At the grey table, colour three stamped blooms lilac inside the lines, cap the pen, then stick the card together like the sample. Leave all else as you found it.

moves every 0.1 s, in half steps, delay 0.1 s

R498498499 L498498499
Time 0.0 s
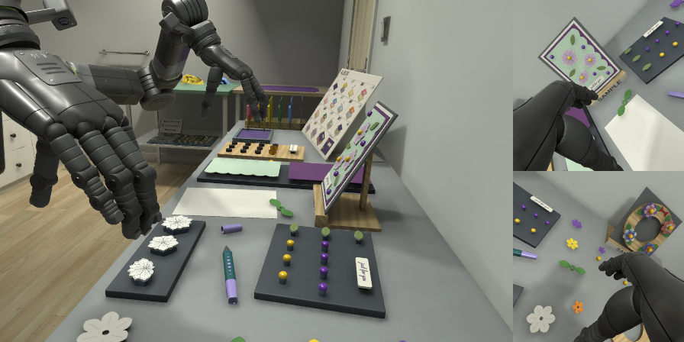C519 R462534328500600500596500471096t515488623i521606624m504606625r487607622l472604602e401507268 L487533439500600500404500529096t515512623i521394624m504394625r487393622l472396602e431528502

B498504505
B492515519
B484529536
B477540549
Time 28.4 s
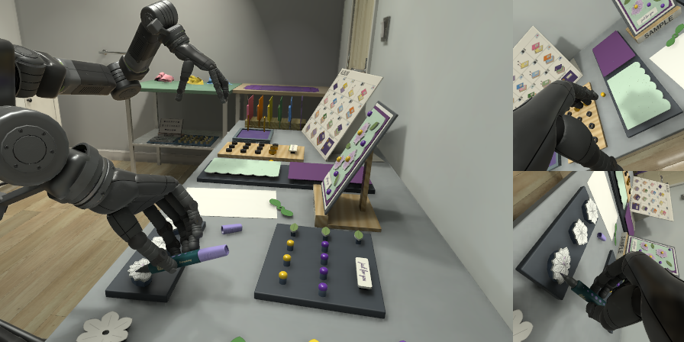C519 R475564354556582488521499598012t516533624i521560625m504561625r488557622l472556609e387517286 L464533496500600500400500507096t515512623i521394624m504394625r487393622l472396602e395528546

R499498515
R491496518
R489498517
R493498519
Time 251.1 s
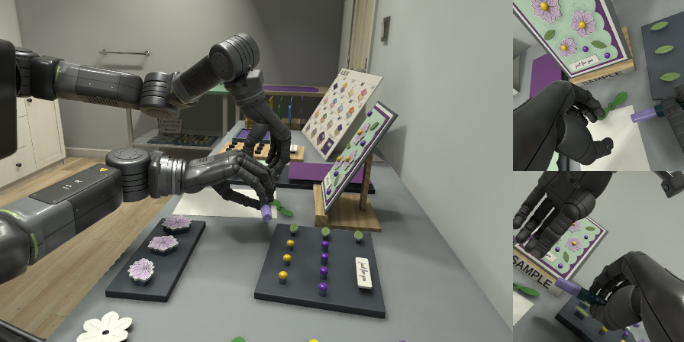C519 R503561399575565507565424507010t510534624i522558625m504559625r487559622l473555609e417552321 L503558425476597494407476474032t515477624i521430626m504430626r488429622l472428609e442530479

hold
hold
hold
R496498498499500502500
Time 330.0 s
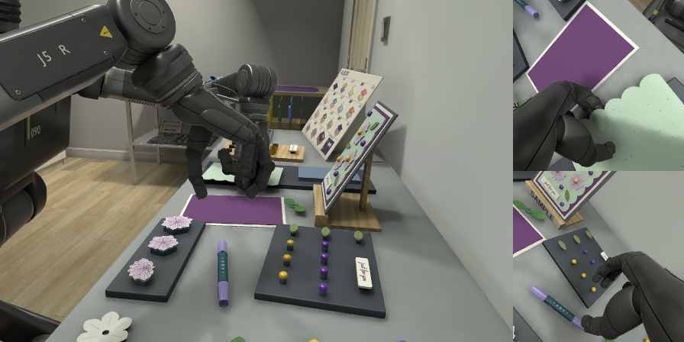C519 R490544366499600500597501523050t515514624i524579625m506579625r490540566l478539560e425521298 L496573458508590543515457589044t516483625i524424625m506424625r490460566l478461560e453537517

L498498504497500501500t499498499i500502500m500502500
L497492501497500501500t500495499i500501500r500500499l501500499
L498490499496500500500t500497500i500501500r499500500l501500500
L497486501496500500500t500499500
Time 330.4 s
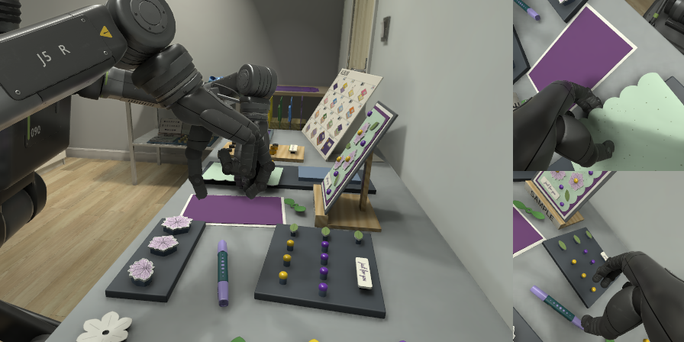C519 R490544366499600500597500523050t515514624i524579625m506579625r490540566l478539560e425521298 L496573458507591541516459590039t515479624i524425625m506426625r490460566l479461559e453537517

L499484502495500502500t500496500i500503500m500502500r500500499l500500499
L498482504495500502500t500499500i500501500r501500500l500501500
L499482506496500500500t500496500i500504500m500504500
L498482508493500501500t500497500i500504500m500505500r500500501l500500501
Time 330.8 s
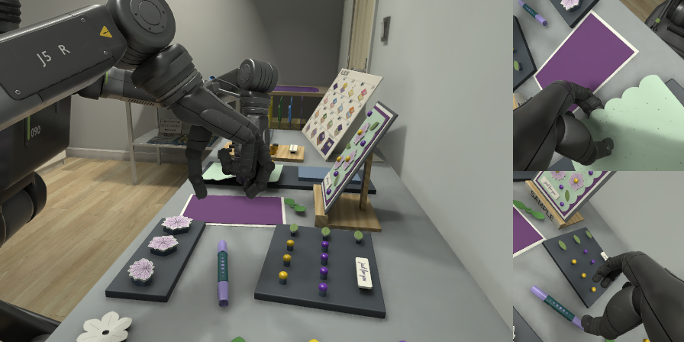C519 R490544366499600500597501523050t515514624i524579625m506579625r490540566l478539560e425521298 L496570458506592538516462591035t515477624i524427625m506428625r491460566l479461559e453536518

L500482509490500502500t500496500i500507500
L500484509490500502500t500496500i500504500m500505500
L501484507491500500500i500499500m500505500
L499484506493500501500t499497500i500498500m500505500
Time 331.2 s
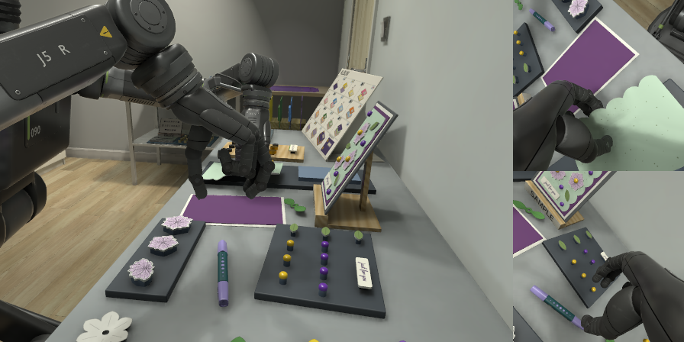C519 R490544366499600500597501523050t515514624i524579625m506579625r490540566l478539560e425521298 L496566459506595531516469594025t516472624i524431625m506434625r490460566l478461560e452536520

L497488505495500502500t499496500i500498500m500502500
L499490506495500502500m500499500
L499490506495500502500t500496500
L499490506496500500500t500496500
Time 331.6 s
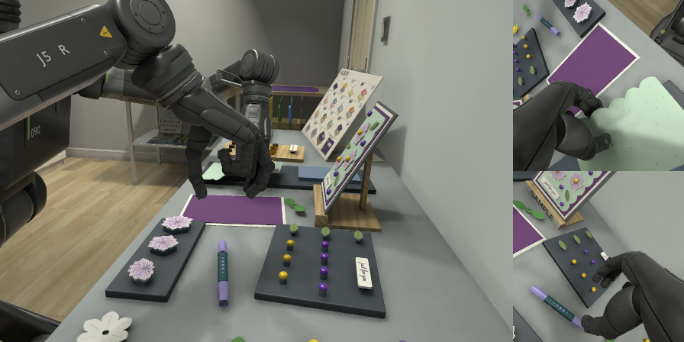C519 R490544366499600500597501523050t515514624i524579625m506579625r490540566l478539560e425521298 L496565460505596528517472595023t515469624i524429625m506433626r490460566l478461560e451536521

L500492504496500500500t500496500
L500494504496500500500t500496500
L499494506495500502500t500497500
L499494506t500496500
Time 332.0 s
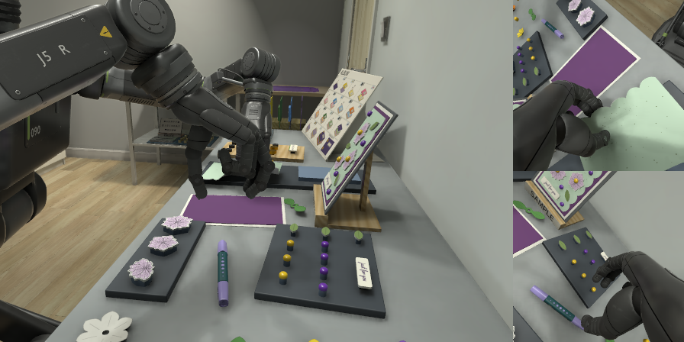C519 R490544366499600500597500523050t515514624i524579625m506579625r490540566l478539560e425521298 L496564460504597525517475595019t515464624i524429625m506432626r490460566l478461560e451536522

L499494506
Lt500497500
Lt500497500
Lt500497500
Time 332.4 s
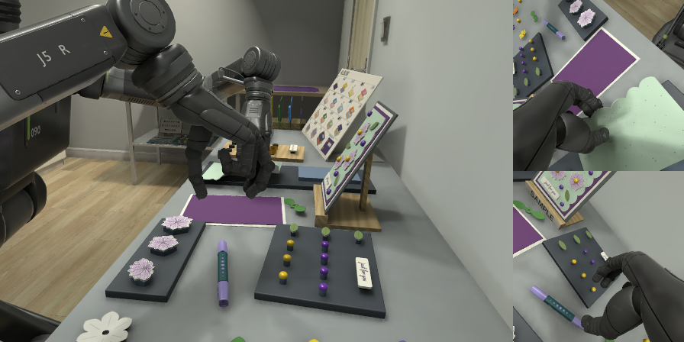C519 R490544366499600500597501523050t515514624i524579625m506579625r490540566l478539560e425521298 L496563461504597524517476595015t515460624i524429625m506432626r490460566l478461560e451536522

Lt500496500
Lt500499499i500501500m500503499r500500499l500500499
Lt500496497i500504499m500505498r500500498l500500498
Lt501492496i499506499m500507497r500500497l501500497
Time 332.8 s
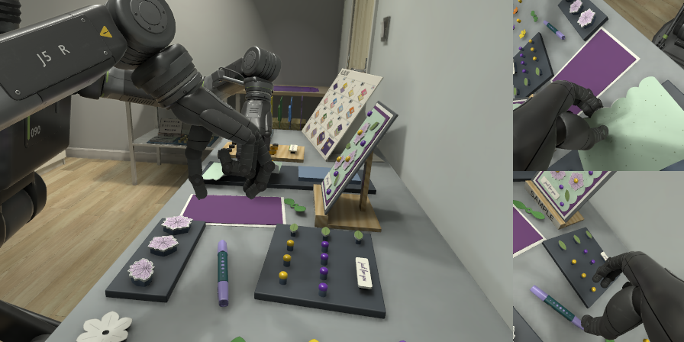C519 R490544366499600500597501523050t515514624i524579625m506579625r490540566l478539560e425521298 L496563461504597524517476595011t515457623i524430625m506433626r490460566l478461559e451536522

Lr500500497
Lr500500497l501499497
Lt500497499i500502500m499504499r500500497
Lt500497499i500502499r500500497l501500498
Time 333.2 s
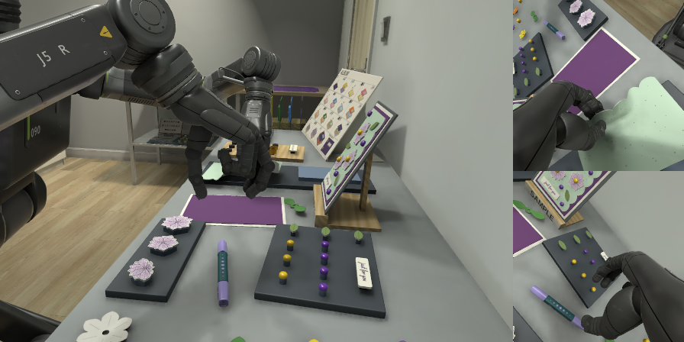C519 R490544366499600500597501523050t515514624i524579625m506579625r490540566l478539560e425521298 L496563461504597524517476595000t516450620i523434625m506437624r490460562l479460556e451536522

Lt500500501i500501500m500503500r500500497l500500498
Lt500501501m500502500l500500498
Lr500499497l500500498
Lm500503499l500499498
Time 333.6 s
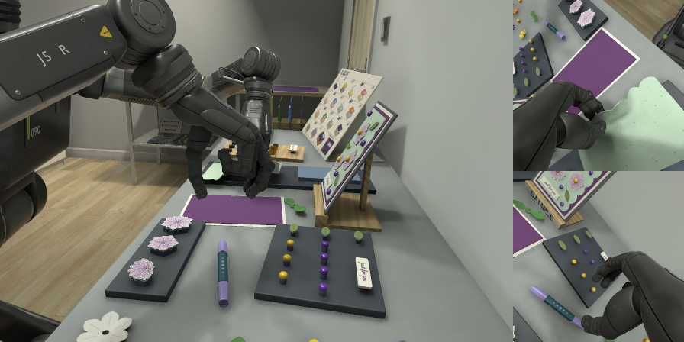C519 R490544366499600500597501523050t515514624i524579625m506579625r490540566l478539560e425521298 L496563461504597524517476595000t516450621i523434625m506437625r490460559l479460553e451536522

Lt500501501
Lr499499499
Ll500499499
Lt500498499i500502499m500503499r499499499
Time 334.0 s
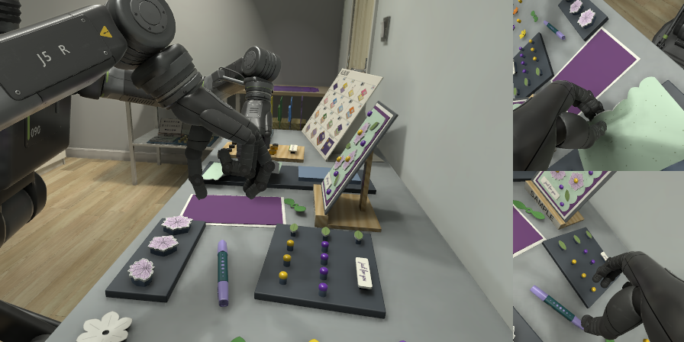C519 R490544366499600500597501523050t515514624i524579625m506579625r490540566l478539560e425521298 L496563461504597524517476595001t516452622i523435625m506437624r490459557l478459552e451536522

Lt500497499m500504499r500499499
Lt500496498i500503500
Lt500498499i500501500r500499499
L497498501
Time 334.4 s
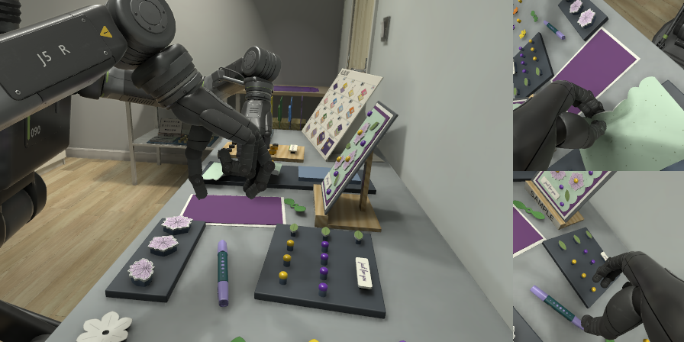C519 R490544366499600500597501523050t515514624i524579625m506579625r490540566l478539560e425521298 L497563461504597524517476595000t516451622i523436625m507438624r490458556l478458551e451536522

L497494501503500499500i500501500
L496486498506500497500t500497499
L497474496513500496500
L497464496520500497500i500502499
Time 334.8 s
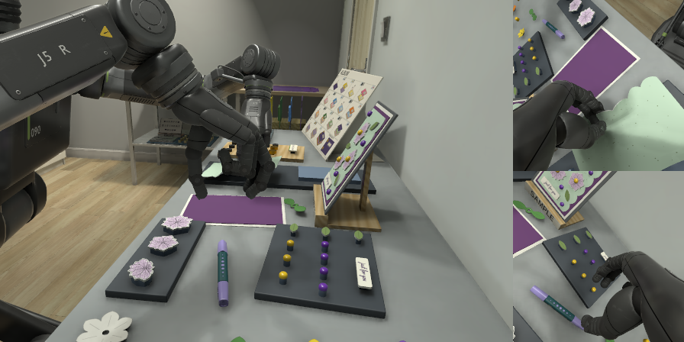C519 R490544366499600500597501523050t515514624i524579625m506579625r490540566l478539560e425521298 L496561461505596529517471594000t516451622i523436625m506440624r490457556l478458551e452534521

L499454506520500497500i500503499
L501452521514500498500m500501500e509450500
L503450533510500498500i499501500e501442516
L504448540e496442521
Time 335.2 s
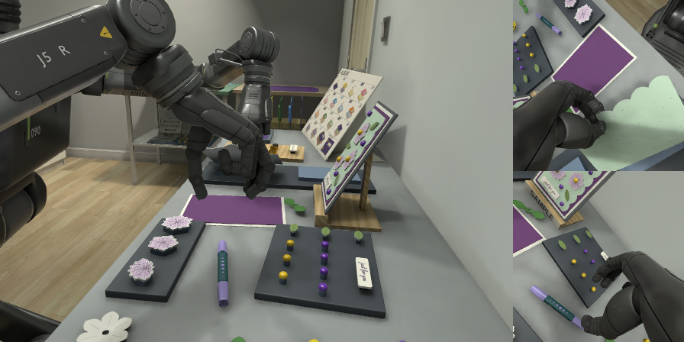C519 R490545366499600500597501523050t515514624i524579625m506579625r490540566l478539560e425521298 L497551465507592540516460590000t516451622i523436624m506439624r490457556l478458551e454524521

L505444539503500499500e493444519
L504444536m500502499e492444516
L502454526e492454512
L500468518e494466508
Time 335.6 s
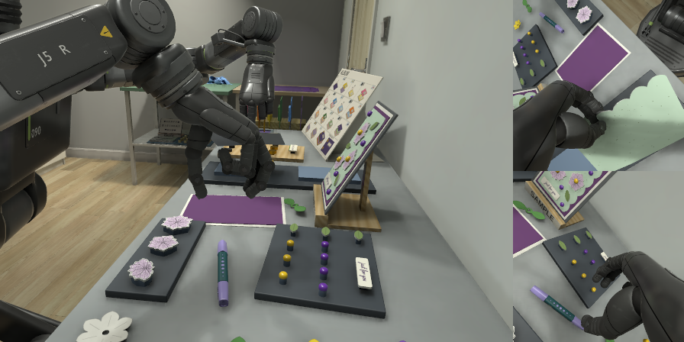C519 R490544366499600500597500523050t515514624i524579625m506579625r490540566l478539560e425521298 L498541471507591540516459590000t516450622i523436625m506440624r490457556l478458551e452514524

L499482511e495480504
L499492506i500502499
hold
hold
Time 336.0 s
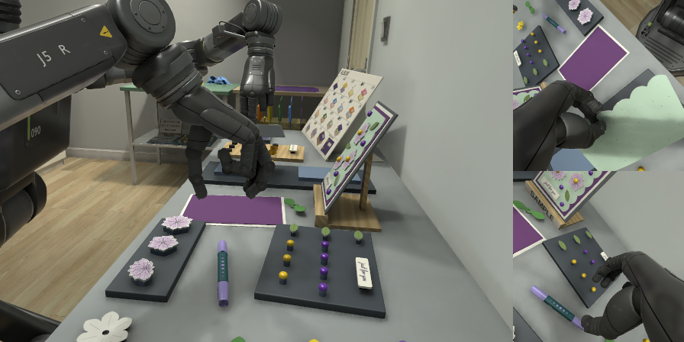C519 R490544366499600500597500523050t515514624i524579625m506579625r490540566l478539560e425521298 L498539472507591540516459590000t516450622i523437624m506440624r490457556l478458551e451511525

L497498492i500501500
L497498480
L494500463t500498500m500501500
L493502449
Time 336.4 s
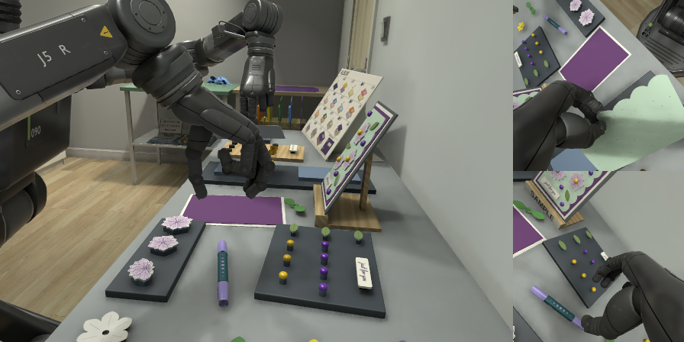C519 R490544366499600500597501523050t515514624i524579625m506579625r490540566l478539560e425521298 L498539468507591540516459590000t516450622i523436624m506440624r490457556l478458551e453511522

L492502437t500499500
L492502428
L489502425
L490504423t500498499
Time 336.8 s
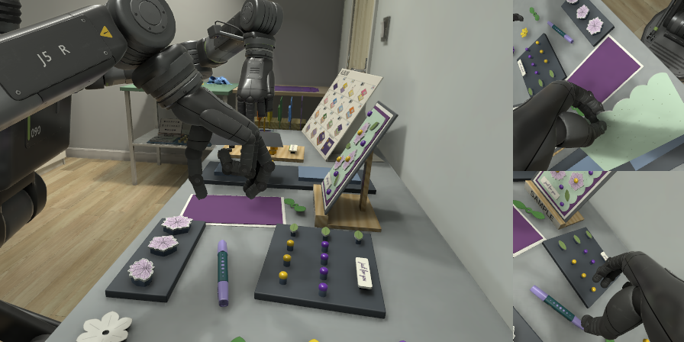C519 R490544366499600500597501523050t515514624i524579625m506579625r490540566l478539560e425521298 L497540454507591541516459590000t516451622i523436624m506439625r490457556l478458551e457511513

L492504428498498499500e517494450
L491506430498496499500e514492451
L492508437500494500500
L492512442500492500500
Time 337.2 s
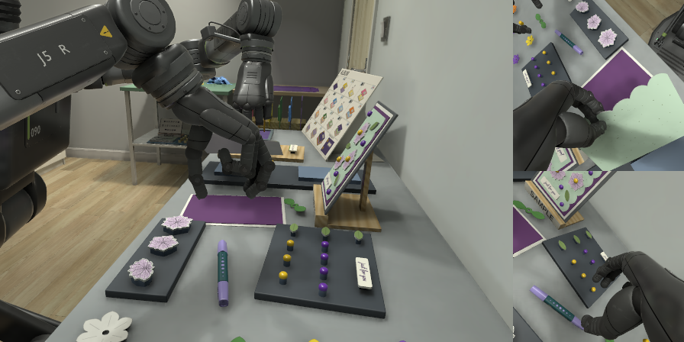C519 R490544366499600500597500523050t515514624i524579625m506579625r490540566l478539560e425520298 L495542439506591541514459590000t516450622i523436624m506439625r490457556l478458551e460510503

L495516445498490499500
L494516447498488499500
L494514454500488500500
L494512459500490500500
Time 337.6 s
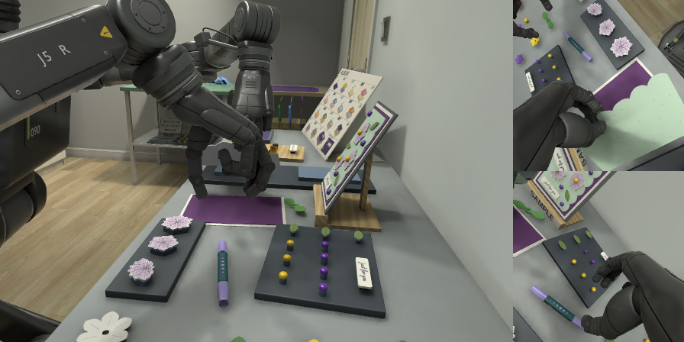C519 R490545366499600500597501523050t515514624i524579625m506579625r490540566l478539560e425520298 L495545428503591541507459591000t516450622i523436624m506439625r490457556l478458551e462511495

L495508470498492499500
L496504482
hold
L498500499
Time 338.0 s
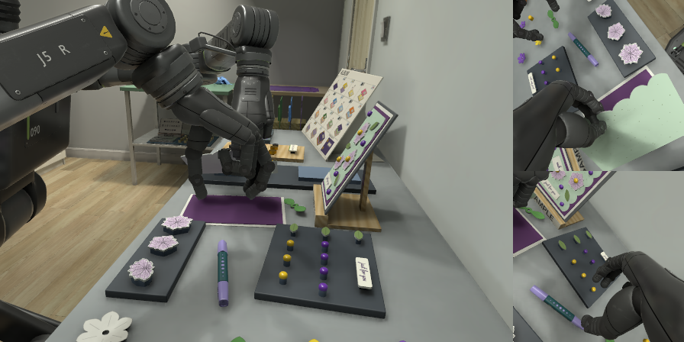C519 R490544366499600500597501523050t515514624i524579625m506579625r490540566l478539560e425520298 L494547423501591540504460591000t516450622i523436624m506439625r490457556l478458551e462512492

hold
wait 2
L499500502500498500500
L500506500502498501500
L504516497501498503500
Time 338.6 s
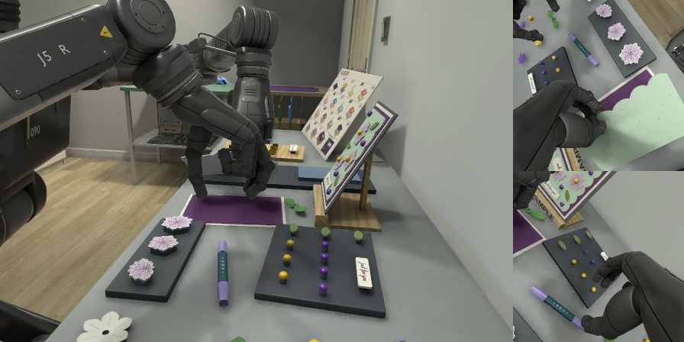C519 R490544366499600500597500523050t515514624i524579625m506579625r490540566l478539560e425520298 L494547423501591540503460591000t516450622i523436624m506439625r490457556l478458551e462512492

L505524496501498503500
L505530494501496503500
L505530494499496502500
L505528494499496502500
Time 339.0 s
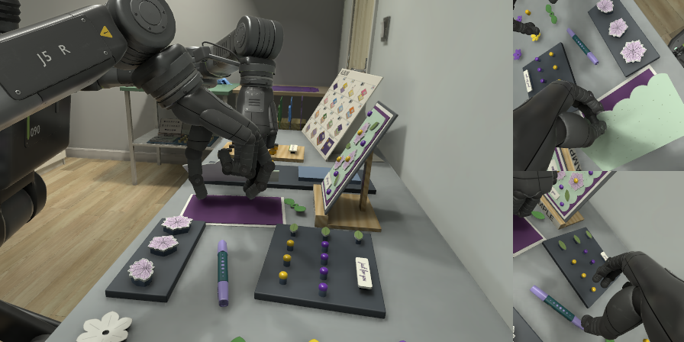C519 R490545366499600500597501523050t515514624i524579625m506579625r490540566l478539560e425520298 L496553422498591541502459591000t516450622i523436624m506439625r490457556l478458551e463515490

L506526497499498502500
L504522497501498503500e503506490
L503514499
hold
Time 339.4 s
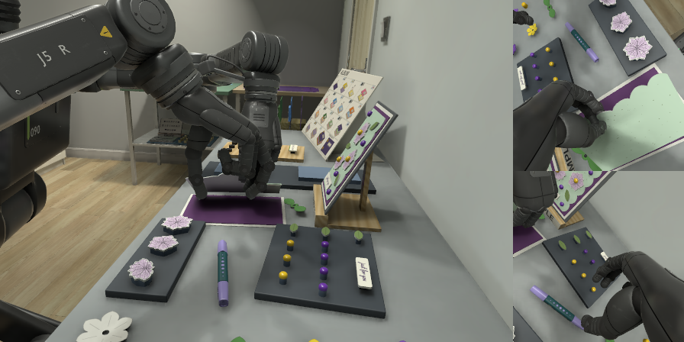C519 R490545366499600500597501523050t515514624i524579625m506579625r490540566l478539560e425521298 L497558421496591541501459591000t516450622i523436624m506439625r490457556l478458551e463517488

hold
hold
hold
hold
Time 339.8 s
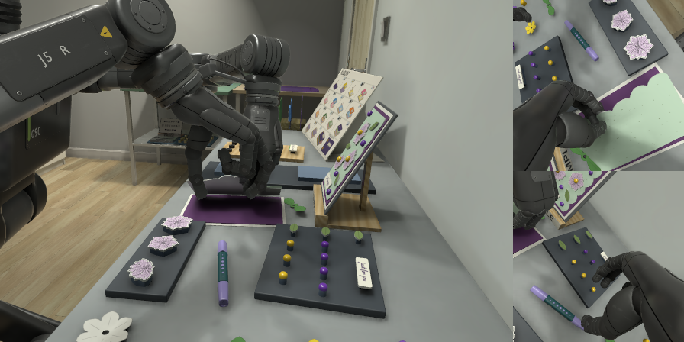C519 R490544366499600500597500523050t515514624i524579625m506579625r490540566l478539560e425521298 L497559421496591541501459591000t516450622i523436624m506439625r490457556l478458551e463517488

L497500501
L496502500500502500500
L496504500
L495504502498502499500
L495504502
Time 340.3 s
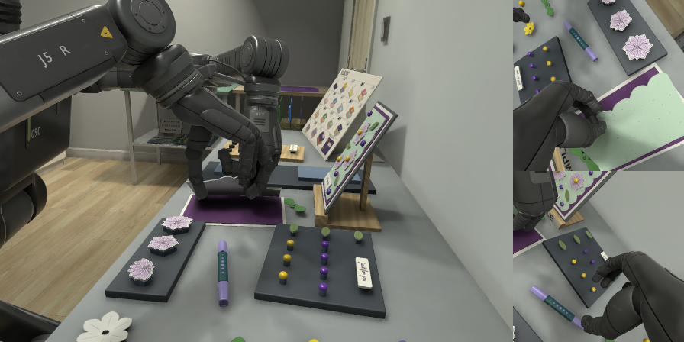C519 R490544366499600500597501523050t515514624i524579625m506579625r490540566l478539560e425521298 L497560421496591541502459591000t516450622i523436624m506439625r490457556l478458551e463518488

L497506501
L498508499
L497510496
L497512494
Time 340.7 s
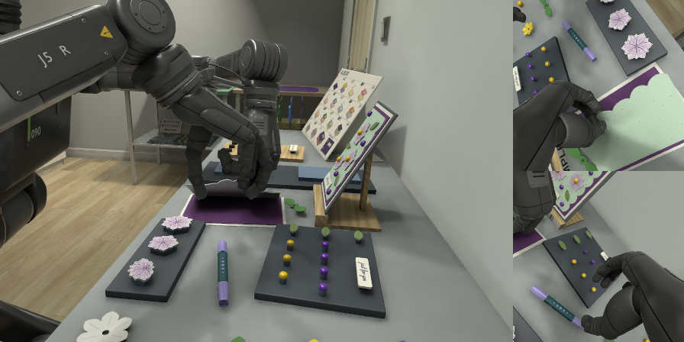C519 R490544366499600500597501523050t515514624i524579625m506579625r490540566l478539560e425521298 L497561420497591541502459591000t516450622i523436624m506439625r490457556l478458551e463519488

L497512494496498500500
L498512495492498498500
L498512495489498499500m500502499
L497512496488500498500
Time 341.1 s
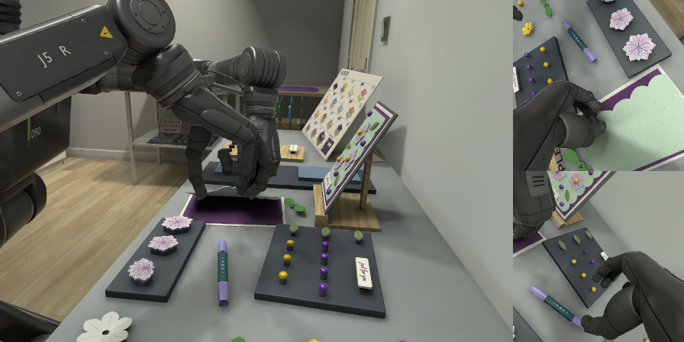C519 R490544366499600500597501523050t515514624i524579625m506579625r490540566l478539560e425521298 L497564418497593538501462593000t516450622i523436625m506439625r490457556l478458551e463522489

L496512498488498498500
L497506501
L499500502496500500500
L499498502
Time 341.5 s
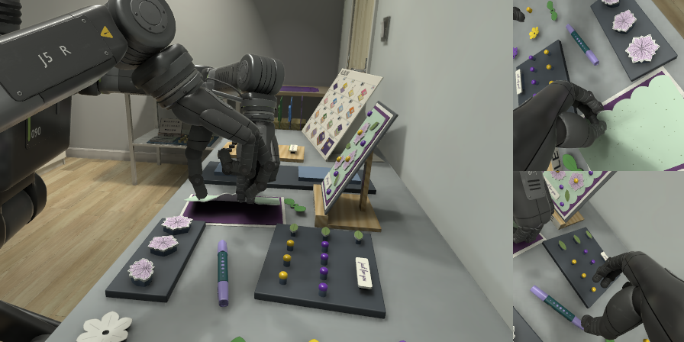C519 R490544366499600500597501523050t515514624i524579625m506579625r490540566l478539560e425521298 L496567418497595532500468595000t516450622i523436625m506439624r490457556l478458551e463524492

hold
hold
L497502501496500500500
L497506501491498500500
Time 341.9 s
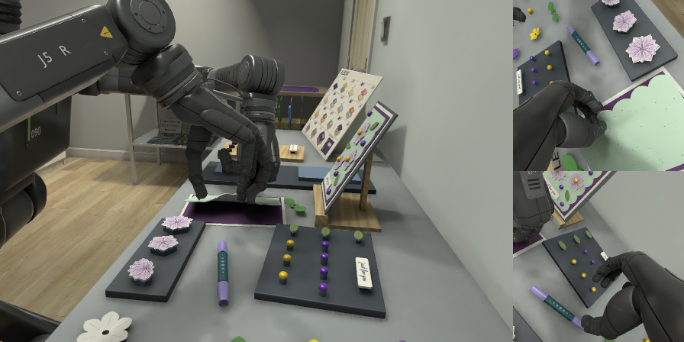C519 R490544366499600500597500523050t515514624i524579625m506579625r490540566l478539560e425521298 L496567417497595530500470595000t516450622i523436625m506439624r490457556l478458551e462525492

L497508501488498498500
L497508501488498498500
hold
hold
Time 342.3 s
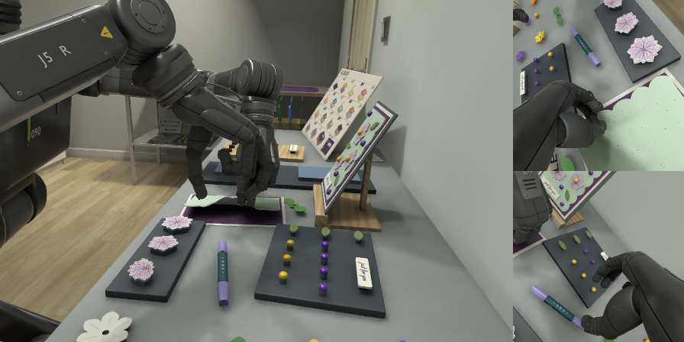C519 R490544366499600500597501523050t515514624i524579625m506579625r490540566l478539560e425521298 L496569417497597523499477597000t516450622i523436625m506439624r490457556l478458551e462528496

hold
L498502499498500499500
L498508499
L497514501496500500500
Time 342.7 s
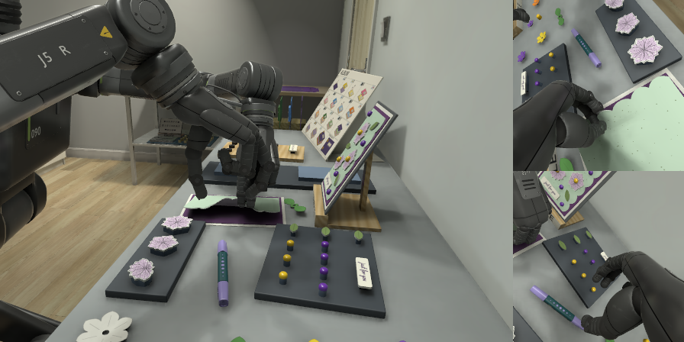C519 R490544366499600500597500523050t515514624i524579625m506579625r490540566l478539560e425521298 L496570417498597522499478597000t516450622i523436625m506439624r490457556l478458551e462529496

L497514501496498500500
L497514501496498498500
L497512501496498498500
hold
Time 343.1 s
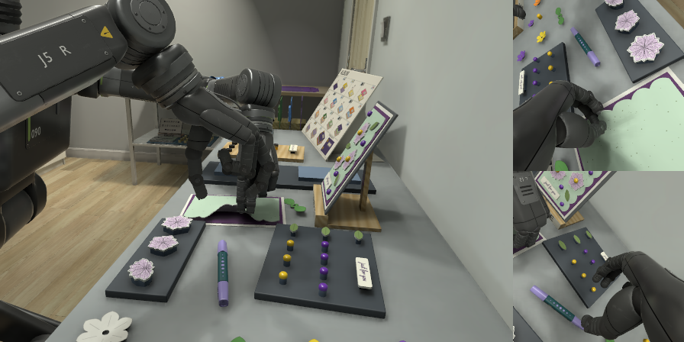C519 R490544366499600500597501523050t515514624i524579625m506579625r490540566l478539560e425521298 L496573416498598520498480598000t516450622i523436625m506439624r490457556l478458551e461531497

Lt499499500
hold
hold
L499502502
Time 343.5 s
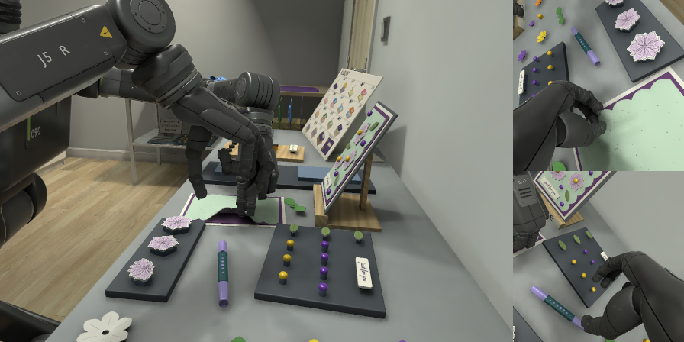C519 R490544366499600500597500523050t515514624i524579625m506579625r490540566l478539560e425521298 L496573416498598519497481598000t516450622i523435625m506439625r490457556l478458551e461532497

L499506502t500498499i500503500
Lt500497498i499504499
Lt500496498i499505499m500503499
hold
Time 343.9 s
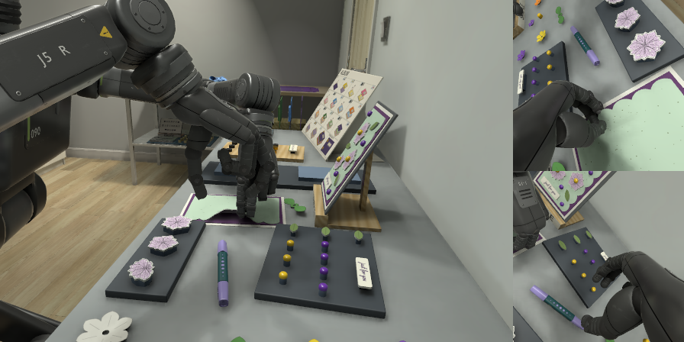C519 R490544366499600500597501523050t515514624i524579625m506579625r490540566l478539560e425521298 L496574416498598519497481598000t516450622i523435625m506440624r490457556l478458551e461532497

hold
L498496504m500502499
L498490504
L497482505502500501500
L498478504t500498499i500503499m500501500e502480496
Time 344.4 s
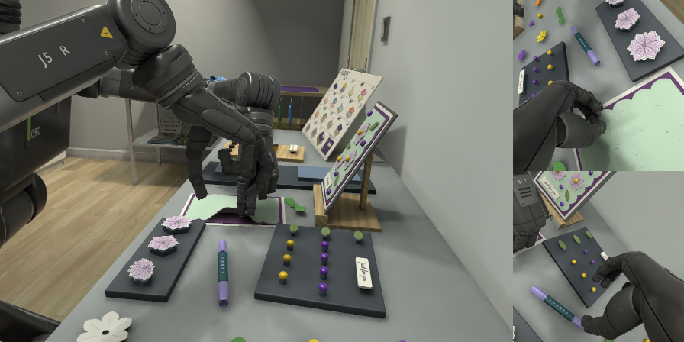C519 R490545366499600500597501523050t515514624i524579625m506579625r490540566l478539560e425521298 L496572417498598520497480598000t516450622i523437625m506440624r490457556l478458551e461531497

L498478504502500501500t499499500i500501500m500500501
L498482504
L496490503
L499494502t500498499i500502499m500501499
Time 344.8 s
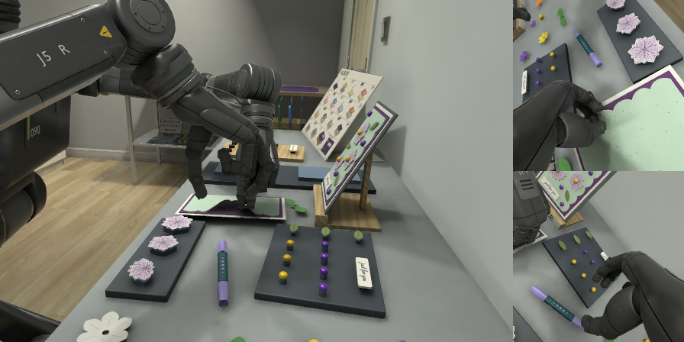C519 R490544366499600500597500523050t515514624i524579625m506579625r490540566l478539560e425521298 L496569417497598521497479598000t516450622i523436625m506440625r490457556l478458551e461528497

Lm500502499
hold
hold
L497502501
L496508503
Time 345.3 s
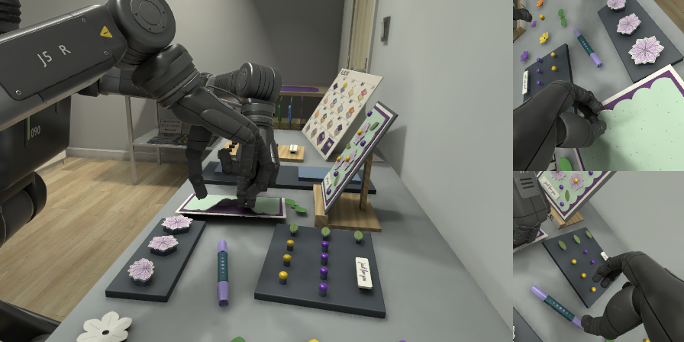C519 R490544366499600500597501523050t515514624i524579625m506579625r490540566l478539560e425521298 L496569417497598521497479598000t516450622i524436625m506440625r490457556l478458551e461528497

L498514504498500499500
L498516504
L498514504
L497510501498502499500
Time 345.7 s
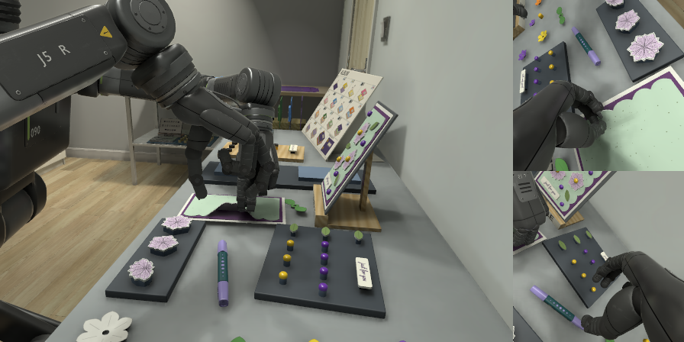C519 R490544366499600500597501523050t515514624i524579625m506579625r490540566l478539560e425521298 L496572417497598520497480598000t516450622i524436625m506440625r490457556l478458551e461530497

L499504502
L499502502498500499500m500501500
L498500504
Lt500497499i499504499m500501499
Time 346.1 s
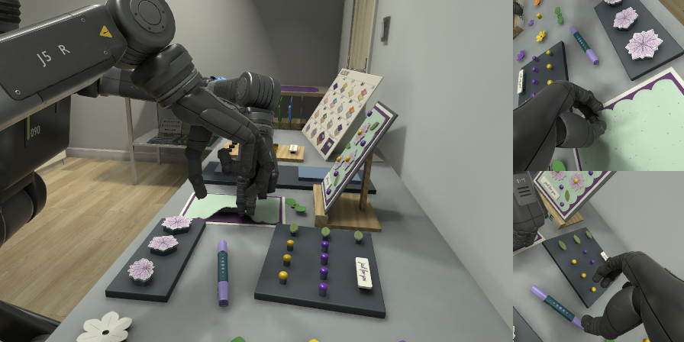C519 R490544366499600500597500523050t515514624i524579625m506579625r490540566l478539560e425521298 L496573417498598519498481598000t516450622i524436625m506440625r490457556l478458551e460531498

Lt500496499i499505499m500502499
hold
L497500501496500498500t500498499i500502499m500501500
L498500499488500496500t500500499i501500500m500500501
L498500499488500498500t500501500i500499500m500499500
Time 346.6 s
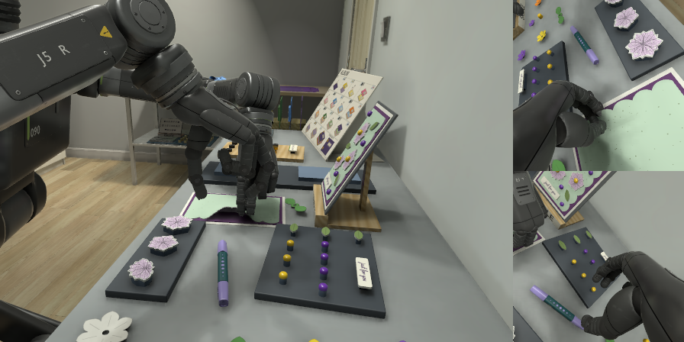C519 R490544366499600500597501523050t515514624i524579625m506579625r490540566l478539560e425521298 L496574417499598518497482598000t516450622i524435625m506441625r490457556l478458551e460532499

Li500501500
L497498501494500499500i499500500m500499500
L498496504491500500500t500501500m500499500
L499498506482500500500t500509500i500494499m500493500r500500501l500500501
